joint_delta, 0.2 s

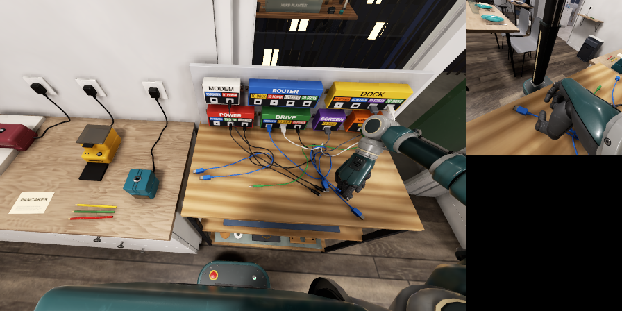R joints 57 62 -79 75 105 -103 -108, 369 -381 68, -32 -24 -92, -60 80 1, 10, tips 18 29 106, 18 65 107, 7 43 74, -10 40 66, -21 39 59. Torso joints 758. Base. Head 3 57. Camera 123 -2 665, 54 3 -84, 5 -100 0

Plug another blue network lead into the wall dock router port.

R492494495488484502472501t500500500i500500500m500500500r500500500l500500500 B500500500 E499500
